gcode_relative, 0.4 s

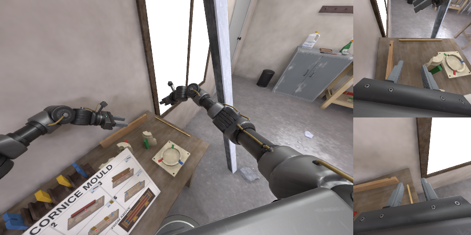R 815 -86 184, 65 44 -62, 57 -82 0, 46. L 679 177 170, 29 -72 -63, -93 -38 0, 46. Base. Camera 130 -19 682, 70 -16 -69, -23 -97 0

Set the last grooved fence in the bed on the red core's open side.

T2 G91 G1 X58.3 Y2.3 Z-52.3 A3.0 B1.6 C9.9 S46.5
